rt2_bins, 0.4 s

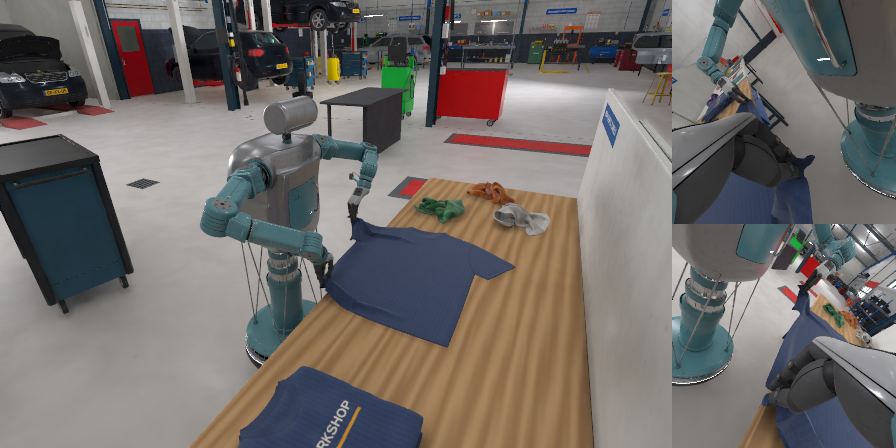R 394 -284 859, -6 0 -100, 0 100 0, 0, tips 14 34 125, 22 48 125, 3 51 126. L 309 143 890, -6 0 -100, 0 100 0, 0, tips 16 -36 125, 21 -50 126, 6 -50 125. Base. Camera 960 -1217 1623, -43 78 -45, 88 47 -3

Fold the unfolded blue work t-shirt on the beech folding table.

0 145 128 140 128 142 128 255 128 128 128 128 128 128 128 128 128 163 128 162 127 141 128 255 128 128 128 128 128 128 128 128 128 128 128 128
